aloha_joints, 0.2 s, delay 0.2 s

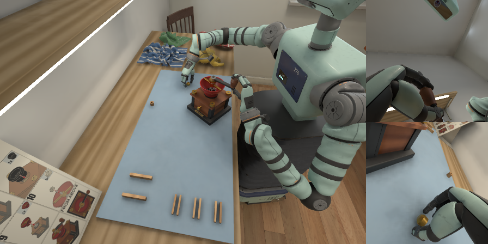R joints 50 64 -30 117 95 -86 41, 498 -199 26, -7 -2 -100, 77 63 -7, 18, tips 13 18 105, 13 60 106, 5 37 62. L joints 16 33 -15 139 134 -23 -66, 361 48 202, 30 -95 -8, -7 6 -100, 34, tips 13 -13 105, 20 -58 105, 5 -63 106. Torso joints 181. Camera 598 555 594, -6 -65 -76, -100 9 0
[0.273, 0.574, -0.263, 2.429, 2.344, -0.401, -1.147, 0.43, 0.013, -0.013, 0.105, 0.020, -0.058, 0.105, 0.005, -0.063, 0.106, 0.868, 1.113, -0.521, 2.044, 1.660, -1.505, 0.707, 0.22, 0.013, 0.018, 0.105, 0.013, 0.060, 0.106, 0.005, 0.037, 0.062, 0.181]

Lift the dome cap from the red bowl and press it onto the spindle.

[0.273, 0.574, -0.263, 2.430, 2.344, -0.400, -1.147, 0.24, 0.013, -0.026, 0.102, 0.020, -0.053, 0.103, 0.005, -0.056, 0.105, 0.911, 1.099, -0.632, 2.216, 1.352, -1.652, 0.905, 0.23, 0.013, 0.018, 0.105, 0.013, 0.061, 0.106, 0.005, 0.037, 0.062, 0.181]
